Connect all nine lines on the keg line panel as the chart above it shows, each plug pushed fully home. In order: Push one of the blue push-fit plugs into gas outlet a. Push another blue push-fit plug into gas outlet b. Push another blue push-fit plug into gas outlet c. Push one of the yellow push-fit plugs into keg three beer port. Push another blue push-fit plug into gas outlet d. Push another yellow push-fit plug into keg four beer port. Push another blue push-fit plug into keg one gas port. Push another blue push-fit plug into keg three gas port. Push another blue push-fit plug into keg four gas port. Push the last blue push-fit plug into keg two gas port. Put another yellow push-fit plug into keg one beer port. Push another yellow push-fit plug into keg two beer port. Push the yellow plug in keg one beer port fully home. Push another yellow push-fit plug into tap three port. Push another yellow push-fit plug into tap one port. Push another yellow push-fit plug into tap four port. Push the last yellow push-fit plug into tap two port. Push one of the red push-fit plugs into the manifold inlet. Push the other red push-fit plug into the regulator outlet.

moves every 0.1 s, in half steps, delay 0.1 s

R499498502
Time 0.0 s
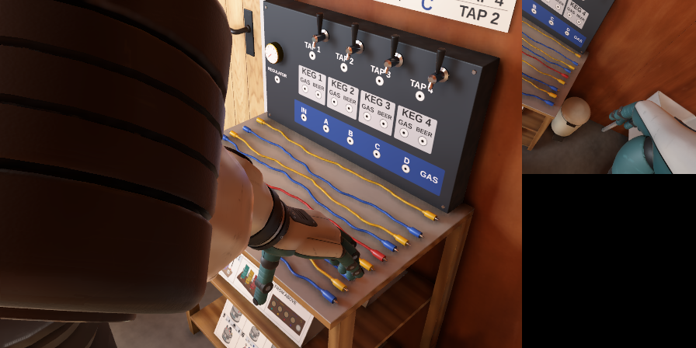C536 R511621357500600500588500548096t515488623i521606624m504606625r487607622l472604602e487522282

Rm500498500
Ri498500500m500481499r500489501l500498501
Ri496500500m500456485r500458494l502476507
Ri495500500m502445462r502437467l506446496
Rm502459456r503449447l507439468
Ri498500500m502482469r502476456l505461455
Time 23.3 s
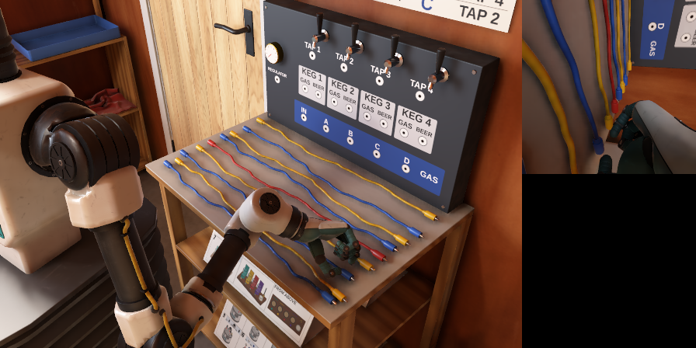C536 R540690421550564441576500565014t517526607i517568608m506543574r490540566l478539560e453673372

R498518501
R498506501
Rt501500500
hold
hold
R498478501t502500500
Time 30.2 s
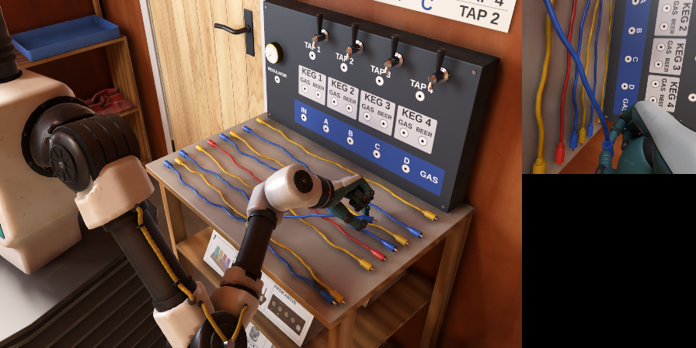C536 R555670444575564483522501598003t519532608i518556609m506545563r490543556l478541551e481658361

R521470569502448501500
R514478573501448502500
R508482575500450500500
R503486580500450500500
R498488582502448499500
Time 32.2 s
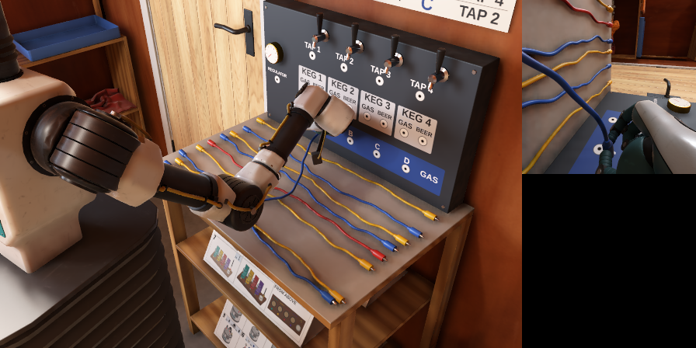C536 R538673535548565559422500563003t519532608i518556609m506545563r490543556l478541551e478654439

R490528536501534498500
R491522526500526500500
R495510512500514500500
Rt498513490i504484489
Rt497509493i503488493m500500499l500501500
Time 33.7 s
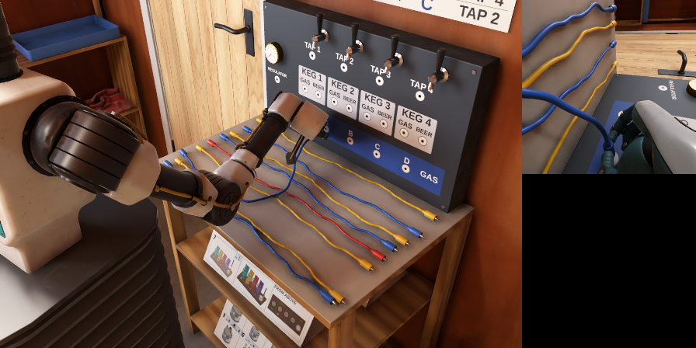C536 R537678541559564549436500577003t516532607i518557610m506545562r490543556l478542551e471655443

R499494502497500503500t500507494i503487492m500500501
R500492506495500506500t500509493i503485491
R502492508495500506500
R504496505t500510493
R506496505
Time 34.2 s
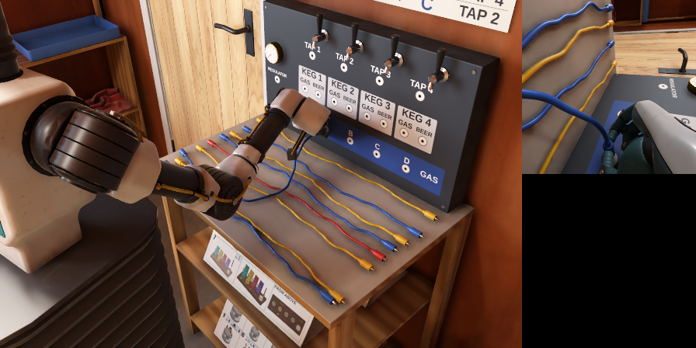C536 R537678542557568547436500577003t516533607i519557610m506545563r490543556l478542551e473652445

R508496506
R509494508
R509492508
Rt502512492i503483489
Rt501515490i503480487
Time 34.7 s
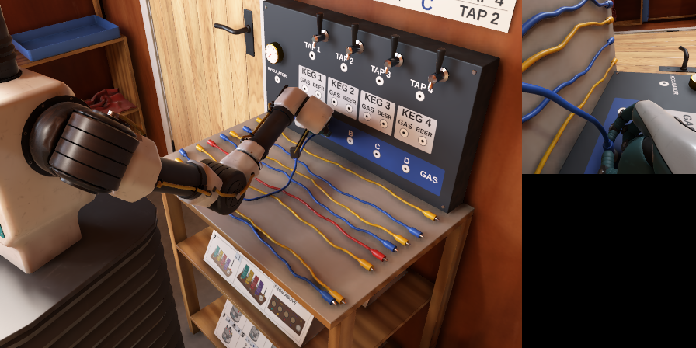C536 R539678543556568547436500577003t517533607i519557610m506545563r490543556l478542551e475650447

Rt501517488i504478484
Rt501520486i505476482
Rt502522484i506475479
R505494503t502523483i506474478
R505494503502494499500
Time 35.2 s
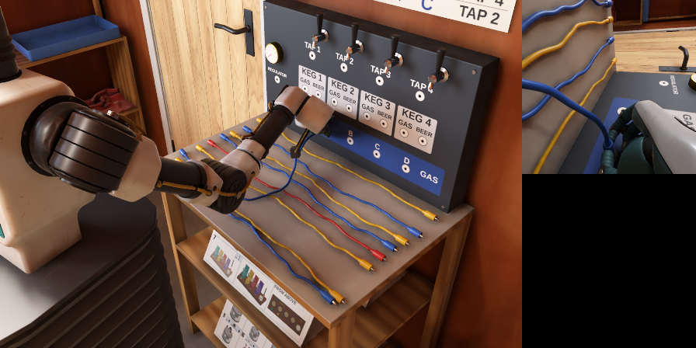C536 R539678543556568547436500577003t517533607i519557609m506545563r490543556l478542551e475650447

R507494504505492503500i506474479
R507494504512492507500
R508494506518494511500
R508494506521494515500
R509494508
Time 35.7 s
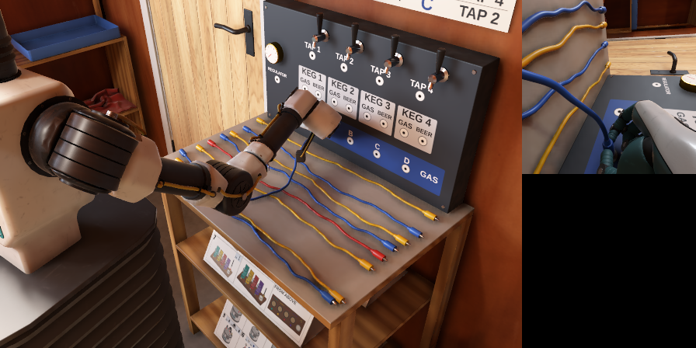C536 R539678544550567556432490573003t518533607i519557610m506545563r490543556l478542551e478649445

R509494508499498498500
R509494510486496488500
R510496512480496483500
R512496513485496486500
R514494512493496490500t501523483
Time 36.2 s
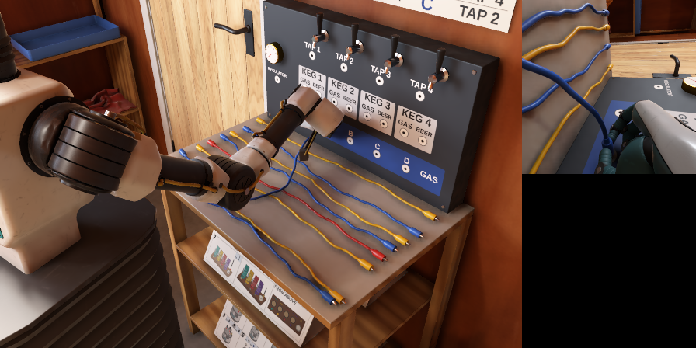C536 R539678544550568554429497571002t521533607i519557609m506545563r490543556l478542551e480647446

R516494512
hold
hold
hold
R501498502500506500500
R495498497500512500500
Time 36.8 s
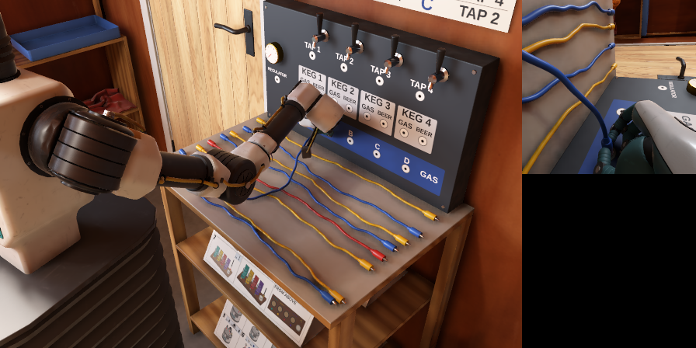C536 R540678545551567553428500569002t522533607i518557609m506545563r490543556l478542551e480645448

R493498496
R492498494
R492498494500502500500
hold
hold
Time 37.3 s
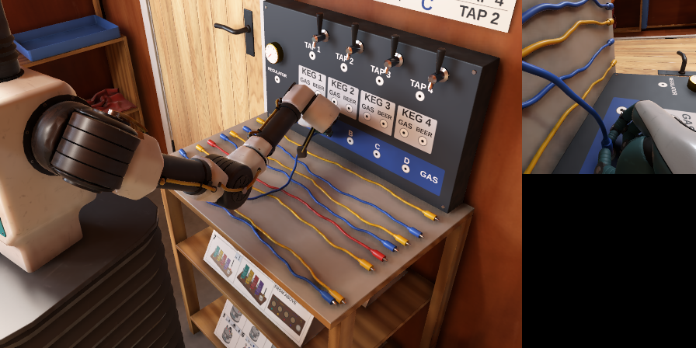C536 R540678545554567550432500573002t521533607i518557609m506545563r490543556l478542551e477648447

R497498497t500520488i505479485
R498498499t500507496i502492496
R500496500t500499500i500501500
R498492499t500496500i499503500
R489476491t501495500i499505500
